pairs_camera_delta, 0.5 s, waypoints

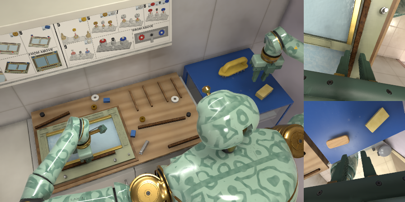R 443 -95 1163, -1 59 81, 99 -8 7, 28. L -252 217 1102, -2 59 80, 35 76 -55, 21. Base. Camera 1938, 1 -59 -81

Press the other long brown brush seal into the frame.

R: position x=+0 y=+0 z=+0 | L: position x=+124 y=-75 z=+27 rotation rx=+2.7 ry=+1.2 rz=+2.7 | base forward=+0 left=+0 turn_left=+0.0
